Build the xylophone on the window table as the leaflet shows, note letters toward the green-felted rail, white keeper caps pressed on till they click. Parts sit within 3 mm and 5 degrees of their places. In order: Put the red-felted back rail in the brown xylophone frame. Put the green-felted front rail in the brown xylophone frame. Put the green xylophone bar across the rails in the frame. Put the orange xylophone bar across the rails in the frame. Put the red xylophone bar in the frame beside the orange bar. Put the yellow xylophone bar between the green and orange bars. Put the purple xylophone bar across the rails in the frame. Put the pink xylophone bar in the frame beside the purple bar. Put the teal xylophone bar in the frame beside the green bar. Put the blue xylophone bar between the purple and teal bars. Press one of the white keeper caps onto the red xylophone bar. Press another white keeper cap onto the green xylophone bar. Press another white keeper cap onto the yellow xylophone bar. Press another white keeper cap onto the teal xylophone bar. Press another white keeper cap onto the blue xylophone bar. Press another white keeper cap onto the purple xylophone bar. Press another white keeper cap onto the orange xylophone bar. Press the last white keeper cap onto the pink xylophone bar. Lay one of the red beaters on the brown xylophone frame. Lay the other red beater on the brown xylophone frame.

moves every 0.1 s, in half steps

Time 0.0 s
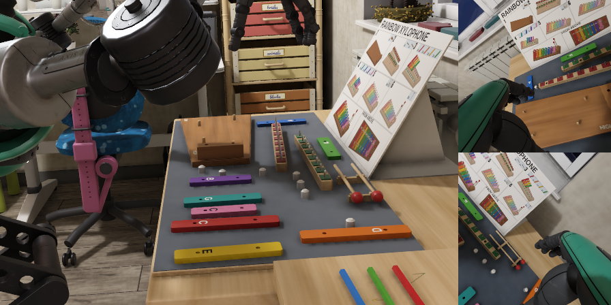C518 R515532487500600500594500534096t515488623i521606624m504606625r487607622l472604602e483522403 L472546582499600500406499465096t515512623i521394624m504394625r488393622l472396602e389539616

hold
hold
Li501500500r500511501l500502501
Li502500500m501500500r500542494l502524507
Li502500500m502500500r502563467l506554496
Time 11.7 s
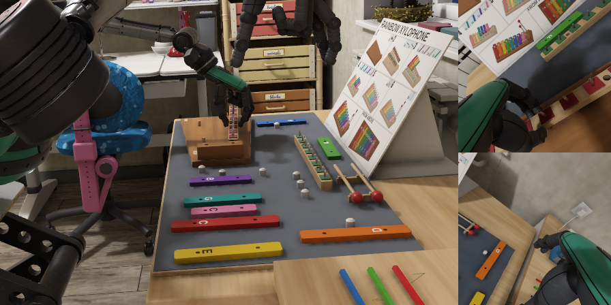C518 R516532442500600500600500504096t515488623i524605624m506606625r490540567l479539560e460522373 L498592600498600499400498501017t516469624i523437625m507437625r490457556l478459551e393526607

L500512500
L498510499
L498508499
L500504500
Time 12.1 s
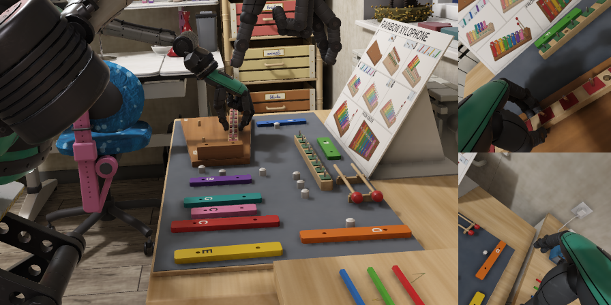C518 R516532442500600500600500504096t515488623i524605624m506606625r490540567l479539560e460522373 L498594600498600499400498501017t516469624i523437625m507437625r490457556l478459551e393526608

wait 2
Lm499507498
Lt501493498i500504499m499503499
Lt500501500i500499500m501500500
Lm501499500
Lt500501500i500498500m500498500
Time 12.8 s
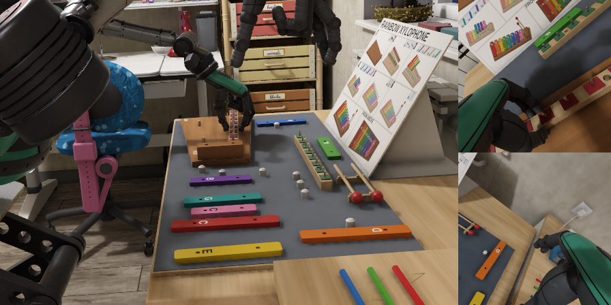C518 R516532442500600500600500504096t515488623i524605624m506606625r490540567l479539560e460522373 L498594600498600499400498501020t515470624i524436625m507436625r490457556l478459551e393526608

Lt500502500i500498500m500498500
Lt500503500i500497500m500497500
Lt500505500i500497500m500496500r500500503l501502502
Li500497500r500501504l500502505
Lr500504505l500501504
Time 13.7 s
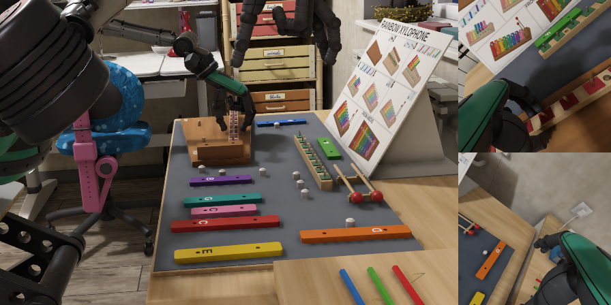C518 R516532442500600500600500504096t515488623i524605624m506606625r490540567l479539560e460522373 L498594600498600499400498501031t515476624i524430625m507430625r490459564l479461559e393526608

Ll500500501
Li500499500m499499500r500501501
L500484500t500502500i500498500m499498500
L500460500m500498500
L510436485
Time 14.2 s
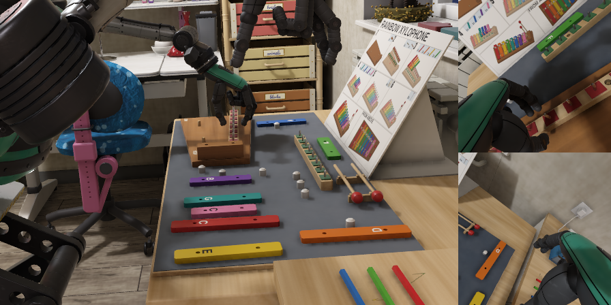C518 R517532442500600500600500504096t515488623i524605624m506606625r490540567l479539560e460522373 L499589600498600499400498501034t515478624i524429625m506428625r490460566l478461560e393526607

L526424460
L547438430502498501500
L564466411502496501500
L572492399500496500500
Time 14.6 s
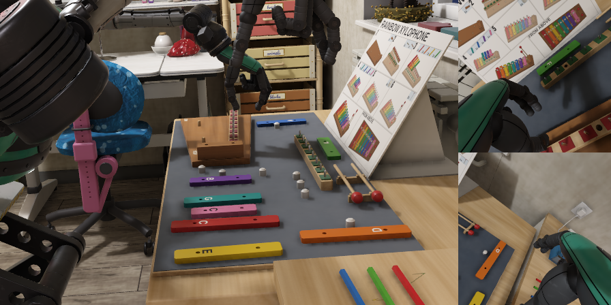C518 R516532442500600500600500503096t515488623i524605624m506606625r490540567l479539560e460522373 L509579585498600499400498499035t515478624i524429625m507428625r490460566l478461560e402531609

L574500396
L572500394501498498500
L572498394501496498500e618560476
L572500394501496498500
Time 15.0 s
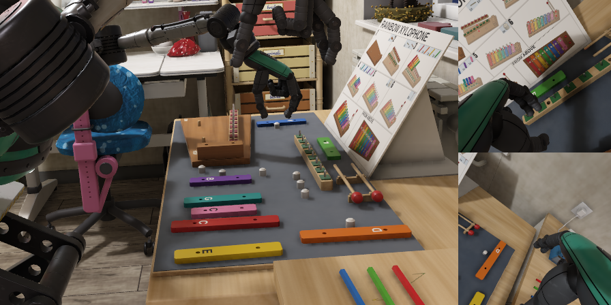C518 R516532442500600500600500504096t515488623i524605624m506606625r490540567l479539560e460522373 L524580564498600499400498497035t515478624i524428625m507428625r490460566l479461560e425545607

L572502394501496498500
L563522405
L554548420501498498500
L535560449
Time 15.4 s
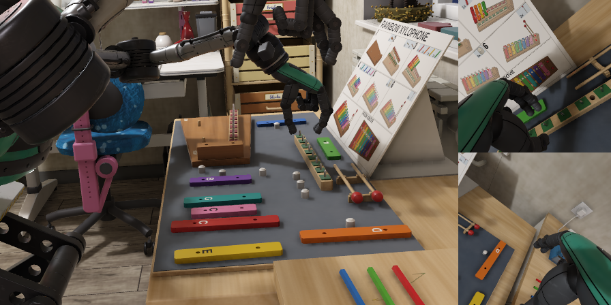C518 R517532442500600500600500503096t515488623i524605624m506606625r490540567l479539560e460522373 L536586546498600500400498495035t515478624i524428625m507428625r490460566l479461560e445553597

L515556476
L502536497
hold
hold
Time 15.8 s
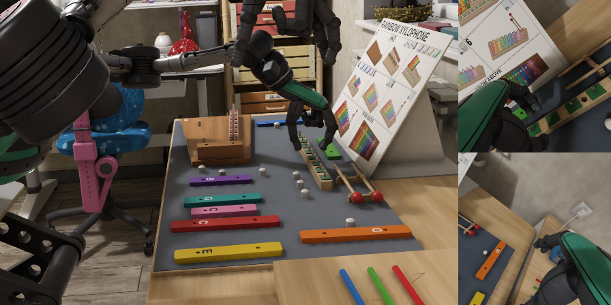C518 R516531442500600500600500504096t515488623i524605624m506606625r490540567l479539560e460522373 L537592544498600500400498495035t515478624i524428625m507428625r490460566l479461560e447557595

hold
L500516500501500498500
L501530503t500498500i500502500m500503500
L499532502t500495500m500502500
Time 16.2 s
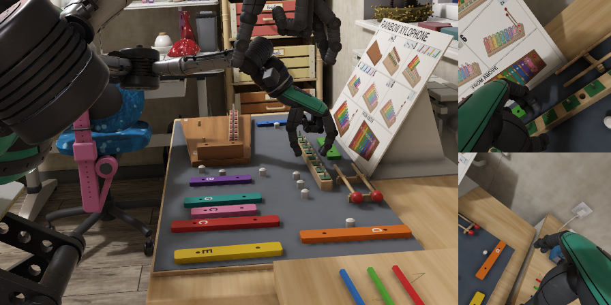C518 R516532442500600500600500504096t515488623i524605624m506606625r490540567l479539560e460522373 L537596545499600500400499495032t515477624i524429625m507430625r490460566l479461560e446558595

L499522502t500498500m500502500
L500512500t500496499i500502499m500502499
Lt500501500i500501500m500501500
hold
Lt500500501i500501501m500502501
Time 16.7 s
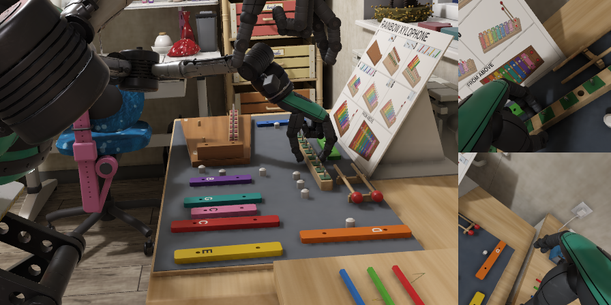C518 R516532442500600500600500504096t515488623i524605624m506606625r490540567l479539560e460522373 L537598545499600500400499495028t515475624i524431625m507431625r490460566l479461560e446559595

Lt500496500i500504500m500505500
Lt500495500i500505500m500505500
Lt500498500i500501500m500501500
Lt500495499i500502499m500502499r500500499l500500499
Lt501489497i499505499m499505498r500500497l501500497
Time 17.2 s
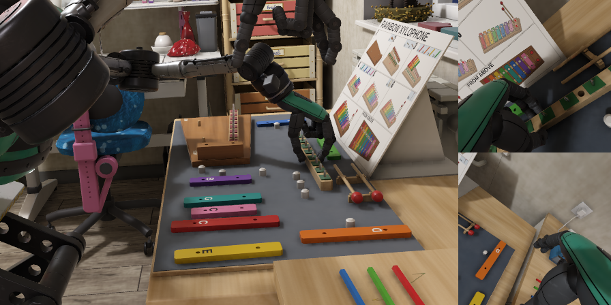C518 R516532442500600500600500504096t515488623i524605624m506606625r490540567l479539560e460522373 L537598545499600500400499495021t515471624i524435625m507435625r490460566l478461560e446559595

Lt501483495i499509498m499509497
Lr500500497l501499497
Lr500500497
Lr500500497l500500498
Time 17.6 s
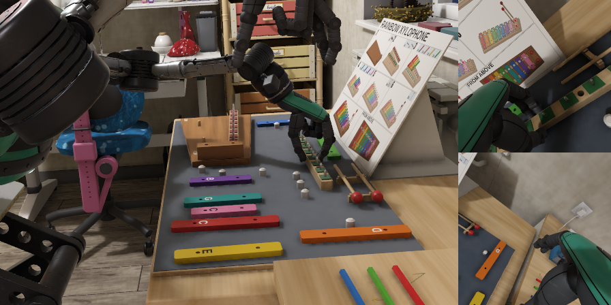C518 R516532442500600500600500504096t515488623i524605624m506606625r490540567l479539560e460522373 L537598545499600500400499495017t515469624i523437625m506437625r490460562l479460556e446559595

Lt501486496r500500497l500500498
L500496500t501485496l500500498
L498476499t501484495r500499497l500499498
L496450502l500499498e501478506
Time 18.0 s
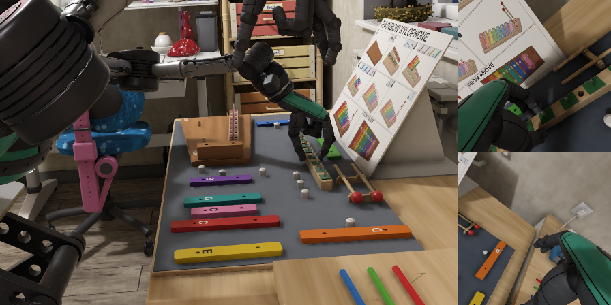C518 R517532442500600500600500504096t515488623i524605624m506606625r490540567l479539560e460522373 L537597545499600500400499495017t515469624i524437625m506437625r490460558l479460553e446558595

L479422518l500499498
L459410538500498500500r499499499
L435430560
L417460577500498500500
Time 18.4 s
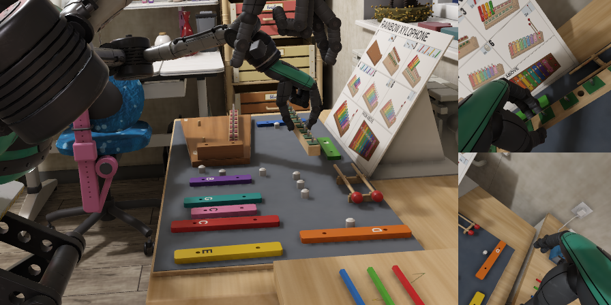C518 R517532442500600500600500504096t515488623i524605624m506606625r490540567l479539560e460522373 L530581551500600500400500494017t515469624i524437625m506437625r490459557l478459551e440551601

L406486587r500498499l500499499
L403496588499498502500
L403500588499496502500
L406500587
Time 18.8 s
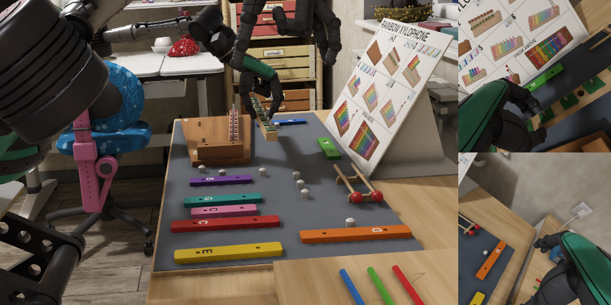C518 R516532442500600500600500504096t515488623i524605624m506606625r490540567l479539560e460522373 L511580569500600500400500492017t515469624i524437625m506437625r490457556l478458551e413538610

L405500589e362416490
L403500588499498502500
L403498588500496500500
L407502585
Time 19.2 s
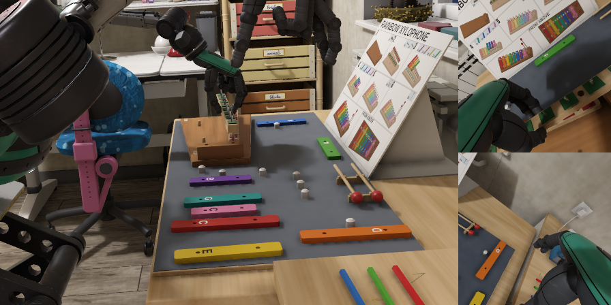C518 R516532442500600500600500504096t515488623i524605624m506606625r490540567l479539560e460522373 L492580586500600500400501490017t515469624i524437625m506437625r490457556l478458551e386522605

L420522577
L435542560499498502500e444486469
L463550536
L487542513
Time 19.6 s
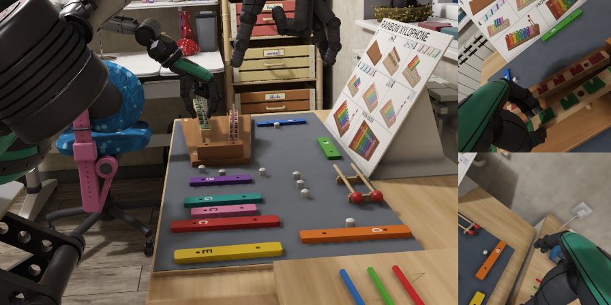C518 R516531442500600500600500504096t515488623i524605624m506606625r490540567l479539560e460522373 L479586599501600500401501489017t515469624i524437625m506437625r490457556l478458551e373517598

L497524501
L498508499
hold
hold
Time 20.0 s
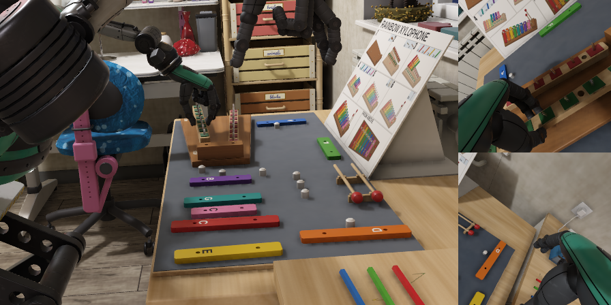C518 R516532442500600500600500504096t515488623i524605624m506606625r490540567l479539560e460522373 L479590599500600500401500489017t515469624i524437625m506437625r490457556l478458551e374517599

hold
L502500501499500502500
hold
L502504501499498502500
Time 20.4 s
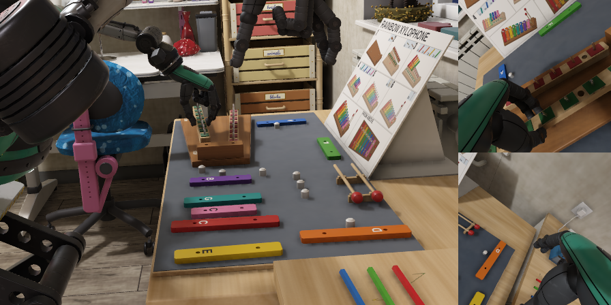C518 R516532442500600500600500504096t515488623i524605624m506606625r490540567l479539560e460522373 L479590599499600500401499489017t515469624i524437625m506437625r490457556l478458551e374517599

L500508500t501485495i499508497m500508497
L500512500
L500512500
L500512500
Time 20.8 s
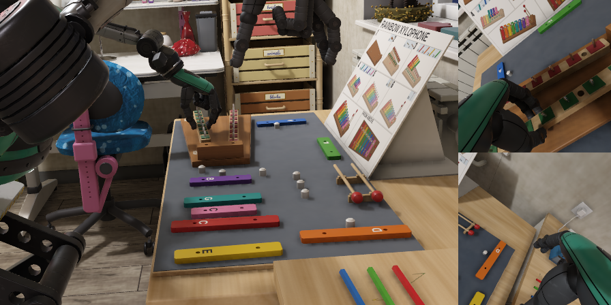C518 R516532442500600500600500504096t515488623i524605624m506606625r490540567l479539560e460522373 L479592599499600499401499488017t515469624i524437625m506437625r490457556l478458551e375517599

L498510499
L498508499
hold
L500502500
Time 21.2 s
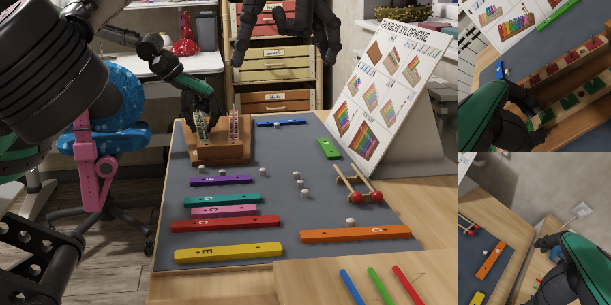C518 R516532442500600500600500504096t515488623i524605624m506606625r490540567l479539560e460522373 L479594599499600499401499488017t515469624i524437625m506437625r490457556l478458551e376518600

hold
hold
Lt501491498i499505499m500505499
L500498500t500498500i500501500m500501500
Lt500501500i500499500m500499500
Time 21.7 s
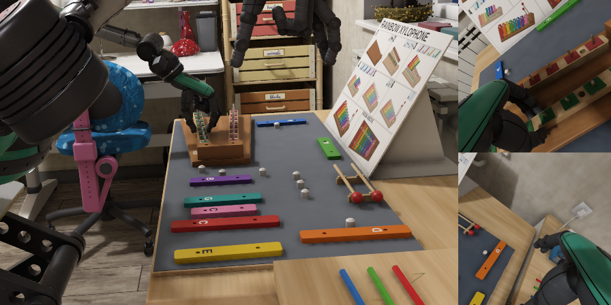C518 R516532442500600500600500504096t515488623i524605624m506606625r490540567l479539560e460522373 L479594599499600500401499488018t515470624i523437625m506437625r490457556l478458551e376518600

L500498500t500501500i500498500m500498500
Lt500501500i500498500m500498500
Lt500502500i500497500m500497500
Lt500505500i500496500m500495500r500502502l501501502
Lt500504500r500501504l500501503
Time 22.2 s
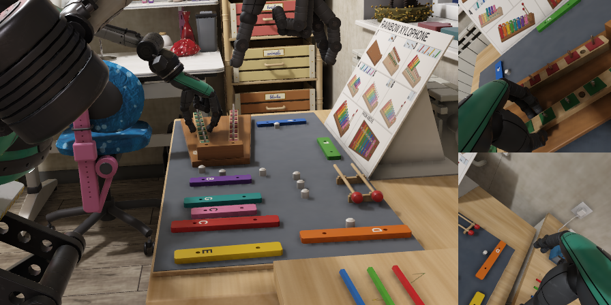C518 R516532442500600500600500504096t515488623i524605624m506606625r490540567l479539560e460522373 L479594599499600499401499488026t515474625i524433625m506432626r490458556l478458551e376518600

Lr500503504l501502506
Li500499500r500501506l500501503
Lr500500504
Lr500500504l500500502
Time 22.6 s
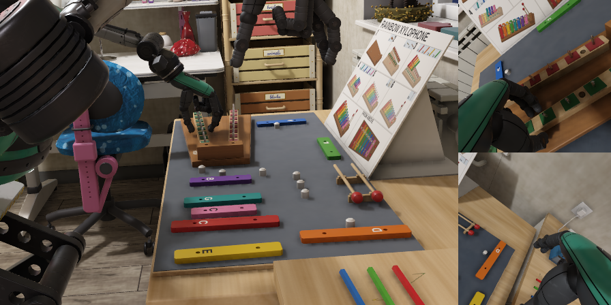C518 R516532442500600500600500504096t515488623i524605624m506606625r490540567l479539560e460522373 L479594599499600499401499488030t515476624i524431625m506430626r490460562l478460556e376518600

hold
Lr500500502
Ll500500502
L500490500t500503500i500497500m500498500r500500501
L498468499
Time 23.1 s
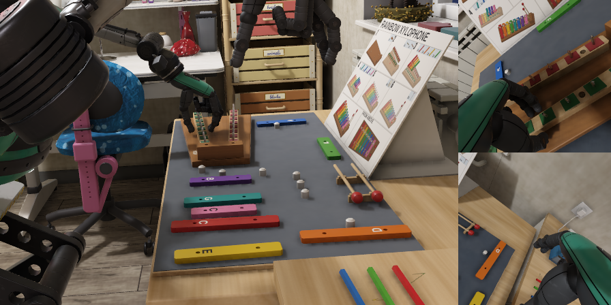C518 R516532442500600500600500504096t515488623i524605624m506606625r490540567l479539560e460522373 L479593599499600499401499488032t515477624i524430625m506429626r490460566l478460559e376517600

L508446495l501501501
L532430483500502500500
L564432470502504501500
L592458457500504500500
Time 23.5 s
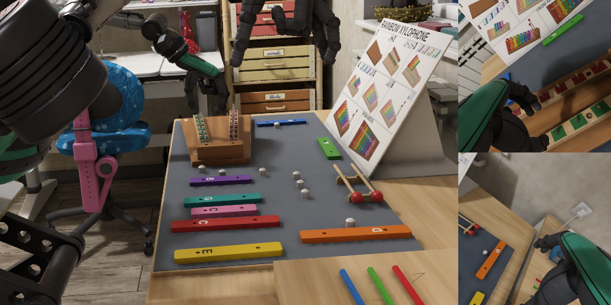C518 R516531442500600500600500504096t515488623i524605624m506606625r490540567l479539560e460522373 L485581596499600500401499490036t515479624i524428625m506428626r490460566l479461560e379518601

L606486449500504500500
L611500445500504500500
L611500445501504498500
L613500446501504498500
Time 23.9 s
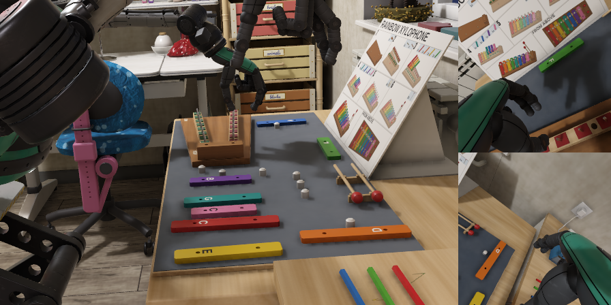C518 R517532442500600500600500503096t515488623i524605624m506606625r490540567l479539560e460522373 L507579586498600500400498493036t515479624i524428625m506428626r490460566l479461560e402531609

L613498446501504498500
L614500445501504498500e630576479
L611500445502504497500e624558466
L611502445502504497500
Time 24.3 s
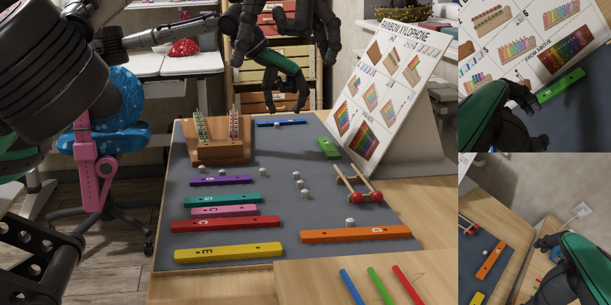C518 R517532442500600500600500504096t515488623i524605624m506606625r490540567l479539560e460522373 L530580575498600499400498495036t515479624i524428625m506428626r490460566l479461560e429546606

L603518450501504498500
L587544456501504498500
L562564471
L532558487
